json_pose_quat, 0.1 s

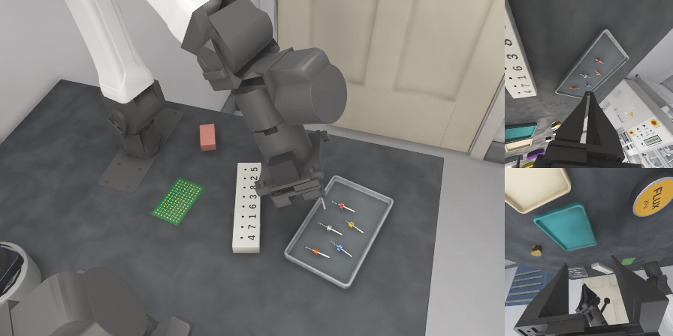R 266 -54 85, 12 55 -83, -99 16 -4, 75. L 384 235 78, 46 -17 -87, 87 29 40, 7. Camera 445 -138 579, -25 59 -77, 94 33 -5
{"right": {"position": [0.266, -0.054, 0.085], "rotation": [0.237, -0.626, 0.722, 0.175], "gripper": 0.075}, "left": {"position": [0.384, 0.235, 0.078], "rotation": [0.238, 0.591, 0.767, 0.076], "gripper": 0.007}}

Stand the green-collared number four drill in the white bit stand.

{"left": {"position": [0.371, 0.224, 0.083], "rotation": [0.205, 0.665, 0.711, 0.101], "gripper": 0.000}}
